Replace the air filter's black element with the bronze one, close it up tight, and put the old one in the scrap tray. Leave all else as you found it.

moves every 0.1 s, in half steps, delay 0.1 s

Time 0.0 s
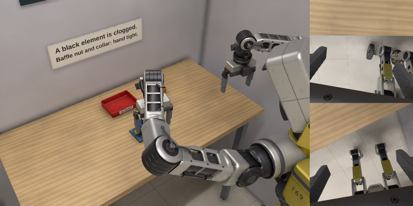C540 R585692500500600500592500539110e656649500 L501700451500600500592500539110e506655379

hold
B502500504
B507500514
B514500527
B521501540
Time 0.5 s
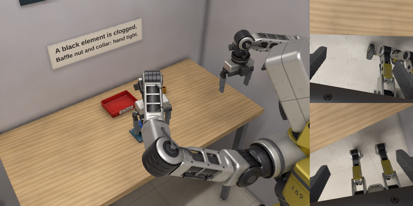C540 R582691501500600500591500541110e654649502 L499700449500600500591500541110e506655378

L497502500 B527501552
R497500500 B532502561
L499500498 B536502568
R497500500 B538503573
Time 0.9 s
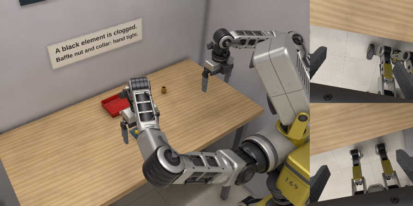C540 R562691503500600500583500555110e635649515 L488700439500600500583500556110e507655371

B538503575
B538503574
B537502571
B534502566
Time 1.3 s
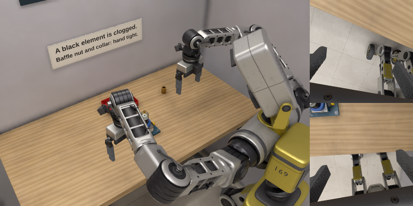C540 R533691501500600500569500573110e602649529 L476700422500600500569500573110e510655360

B529502558
R502500499 B524501547
B518501535
B511500522
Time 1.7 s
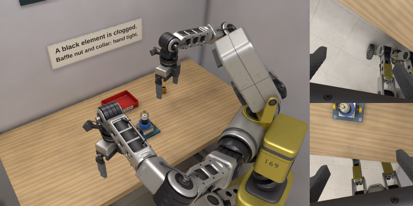C540 R514692496500600500556500583110e575649535 L470700408500600501556499583110e514655352

L501500502 B504500509
R503498500
hold
hold
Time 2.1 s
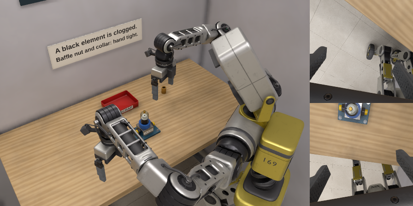C540 R511691495500600500554500584110e569649535 L470700406500600500554500584110e515655350

L498500501
hold
hold
hold
R493510500500514500497
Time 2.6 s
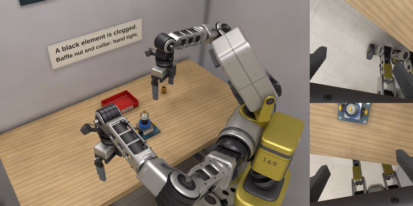C540 R511691495500600500554500584110e569649535 L470700406500600500554500584110e515655350

R484522502500532500490
R467542503500558500500
R454558505500580500490
R444572505500590500500
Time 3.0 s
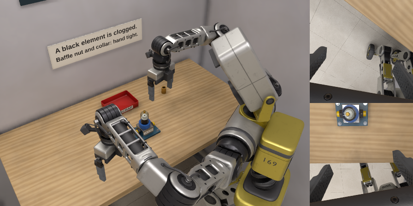C540 R507696495500600500572500569100e567651534 L470700406500600500554500584110e515655350

R440576508500594500493e465524474
R442574507500592500500e467524470
R448566507498586501497
R462548504498566501500
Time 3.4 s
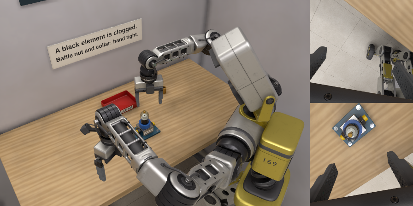C540 R495712497501600500600499507083e559656528 L470700406500600500554500584110e515655350

R477530503501544502500
R488514501501520502500
hold
R500498500500500500500
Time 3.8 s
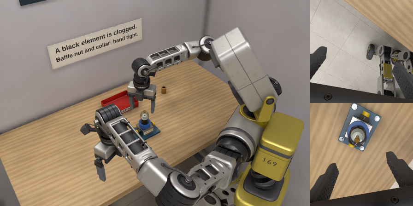C540 R489720497500600500596500472080e555660525 L470700406500600500554500584110e515655350

hold
R500500500500504500500
R501502502500520500500
R502504503500540500500
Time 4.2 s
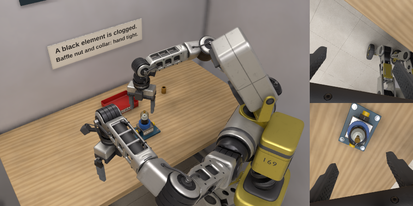C540 R489720497500600500595500469080e555660525 L470700406500600500554500584110e515655350

R502508506500570500500
R503514510500594500497
R504520515500606500500e506486498
R503524518500610500500e508486497
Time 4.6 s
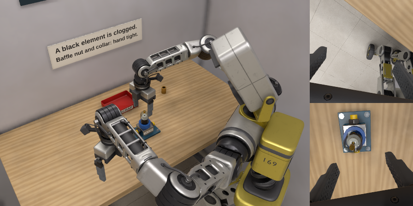C540 R490722499500600500564500423077e556659525 L470700406500600500554500584110e515655350

R505530519500612500500e504490499
R506536518500612500500e503494500
R505540516500610500500e500496497
R504544512500610500497e497508502
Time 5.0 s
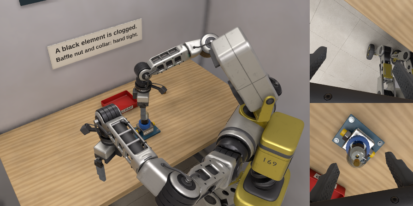C540 R491729503500600500486500401077e557656525 L470700406500600500554500584110e515655350

R502544506500612500497e493518508
R500542503500612500500e491520505
R501538502500610500500e491520505
R500534500500610500497e490520503
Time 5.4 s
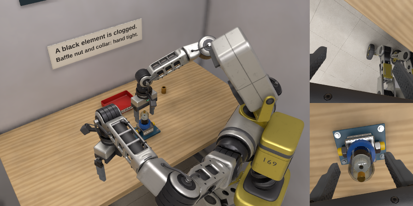C540 R491738504500600500417500444074e556659526 L470700406500600500554500584110e515655350

R500530500499612498500e492518503
R500526500500612500500e494516505
R500522500500610500500e495514504
R500518500500604500497e496508498
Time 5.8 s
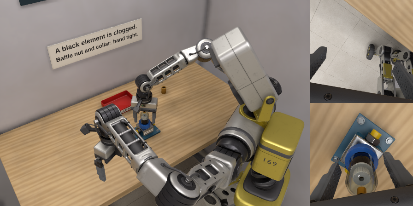C540 R491745504500600500403500523071e555663527 L470700406500600500554500584110e515655350

R500512500500580500500
R500506500500552500500
R500502500500526500500
R500502500500508500460
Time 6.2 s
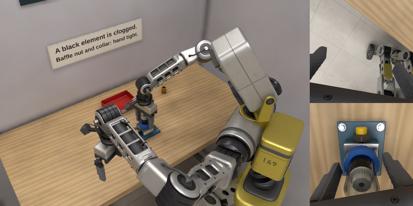C540 R491747504500600500427500568068e554663526 L470700406500600500554500584110e515655350

R500502500500502500460
R502502499499500498490
R502502499499500498490
R502502499499492498490
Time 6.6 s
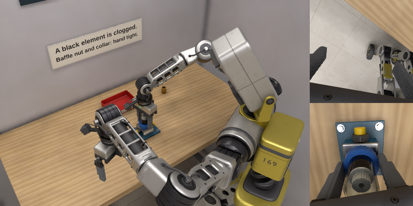C540 R491747504500600500428500570053e554663526 L470700406500600500554500584110e515655350

R502500499500450500500
R502500499500404500500
R502500499500382500500
R502500499500378500500
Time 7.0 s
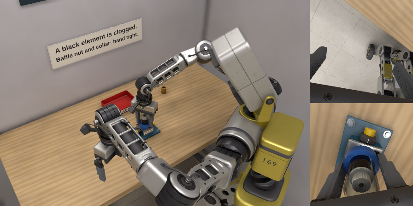C540 R491747504500600500405500530053e554665528 L470700406500600500554500584110e515655350

R502500499500378500500
R502500499500380500500
R502500499500380500500
R502500499500378500500
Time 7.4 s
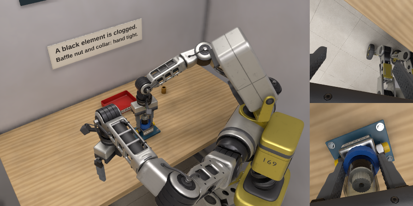C540 R491747504500600500417500444053e554670531 L470700406500600500554500584110e515655350

R502500499500378500500e500512507
R502500499500378500500
R502500499500378500500
R502500499500378500500
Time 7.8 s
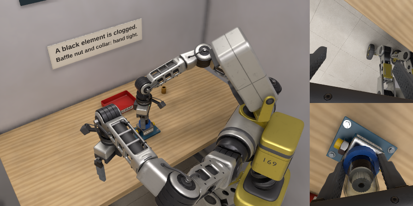C540 R491747504500600500492500400053e554673533 L470700406500600500554500584110e515655350

R502500499500378500500
R502500499500378500500
R502500499500378500500
R502500499498378501500
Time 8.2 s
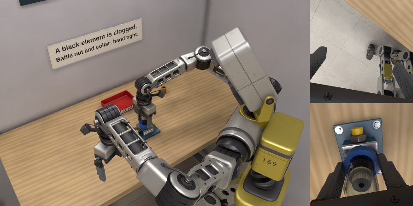C540 R491747504500600500573500432053e555677535 L470700406500600500554500584110e515655350

R502500499498378501500e502508506
R500500500500378500500
R500500500500378500500
R500500500500380500500
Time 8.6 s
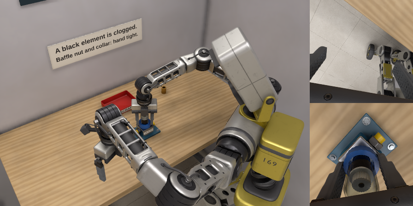C540 R491747504500600500599500515053e555679536 L470700406500600500554500584110e515655350

R500500500500380500500
R500498500500380500500
R500498500500380500500
R500496500500382500500e501502502
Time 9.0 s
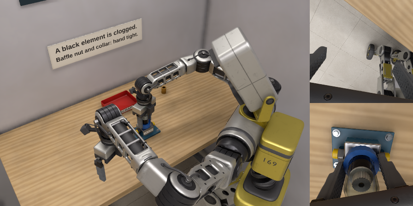C540 R491747504500600500550500586053e555682536 L470700406500600500554500584110e515655350

R500496500500400500500
R500494500500426500500
R500494500500458500500
hold
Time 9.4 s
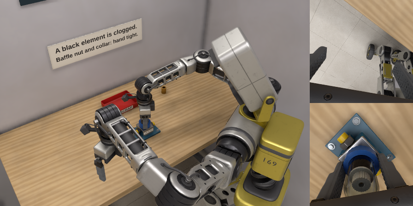C540 R491747504500600500487500599053e555683537 L470700406500600500554500584110e515655350

hold
hold
R500500500
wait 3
R500500500500500500511
hold
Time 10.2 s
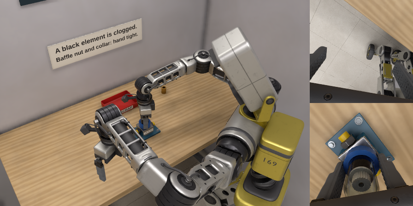C540 R491747504500600500484500599053e555683537 L470700406500600500554500584110e515655350

hold
hold
R502500499500518500500
R502498499500564500500
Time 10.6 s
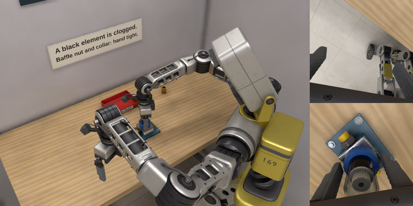C540 R491747504500600500484500599064e555683537 L470700406500600500554500584110e515655350

R500498500500604500500
R500502500500618500500
R500504500500620500500
R500502500500620500500
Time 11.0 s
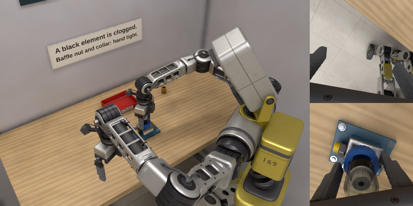C540 R491747504500600500547500588064e555682537 L470700406500600500554500584110e515655350

R500500500500620500500e499486496
R500500500500620500500
R500500500500620500500
R500500500498622501500
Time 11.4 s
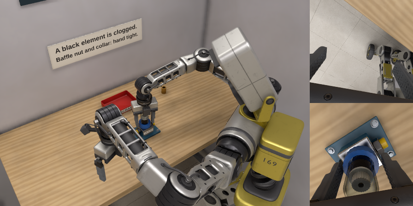C540 R491747504500600500598500518064e555680536 L470700406500600500554500584110e515655350

R500500500500622500500
R500500500500620500500
R500500497500620500500e500482493
R502500499500620500500
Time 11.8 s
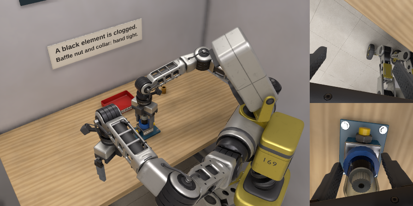C540 R491747504500600500575500434064e555678535 L470700406500600500554500584110e515655350

R500498500500620500500
R500500500500620500500
R500500500500620500500
R500500500500620500500
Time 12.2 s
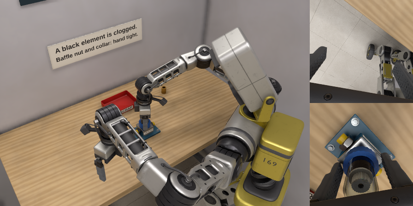C540 R491747504500600500496500400064e555675534 L470700406500600500554500584110e515655350

R500500500499620498500
R500500500500620500500e497480487
R498500501502620499500
R500500500500620500500
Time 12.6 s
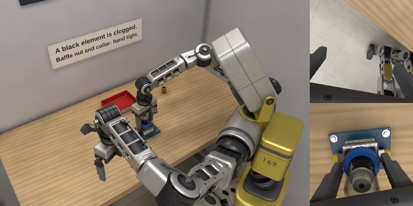C540 R491747504500600500420500441064e555671532 L470700406500600500554500584110e515655350

R500500500500622500500
R502500499499620498500
R500498500500612500500
R500500500500590500500
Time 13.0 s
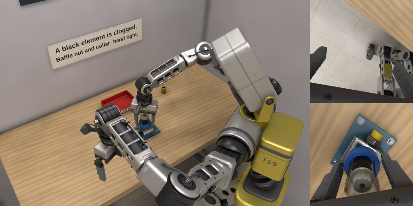C540 R491747504500600500403500526064e554668529 L470700406500600500554500584110e515655351

R500500500500562500460
R500500500500530500460
R500500500500508500460
R502500499499500498490
